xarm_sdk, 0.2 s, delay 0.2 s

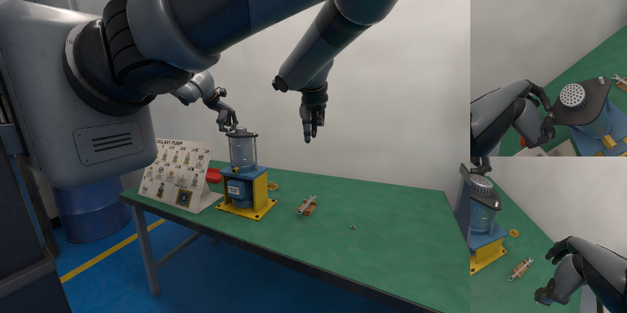R 554 -257 320, 0 0 -100, 97 26 0, 62, tips 17 8 123, 27 86 125, 6 86 125, -13 41 66. L 570 78 314, 1 -1 -100, -100 -8 0, 0, tips 17 -34 107, 25 -57 109, 6 -44 65, -13 -42 57. Base. Camera -95 -498 456, 74 61 -27, 62 -78 -8
right.set_servo_cartesian([554.0, -257.1, 320.4, -179.8, 0.1, 105.1])
right.set_gripper_position(547)
right.move_thumb(16.6, 7.7, 123.5)
right.move_index(27.2, 86.2, 124.8)
right.move_middle(5.6, 85.9, 124.7)
right.move_ring(-13.1, 40.5, 66.3)
left.set_servo_cartesian([569.9, 78.2, 313.5, -179.7, -0.5, -85.6])
left.set_gripper_position(0)
left.move_thumb(16.9, -34.1, 107.5)
left.move_index(24.9, -57.2, 108.9)
left.move_middle(5.6, -44.0, 64.6)
left.move_ring(-13.4, -41.7, 57.4)
base.move(0.0, 0.0, 0.0)

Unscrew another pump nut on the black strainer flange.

right.set_servo_cartesian([554.2, -257.8, 319.7, -179.8, 0.0, 105.1])
right.set_gripper_position(550)
right.move_thumb(16.7, 7.4, 123.5)
right.move_middle(5.6, 85.7, 124.7)
right.move_ring(-13.4, 40.5, 65.5)
left.set_servo_cartesian([567.1, 76.8, 313.5, -179.9, -0.4, -32.5])
left.move_thumb(18.2, -42.8, 103.5)
left.move_index(23.8, -50.0, 104.8)
left.move_middle(5.6, -44.5, 64.1)
left.move_ring(-13.4, -42.2, 56.9)
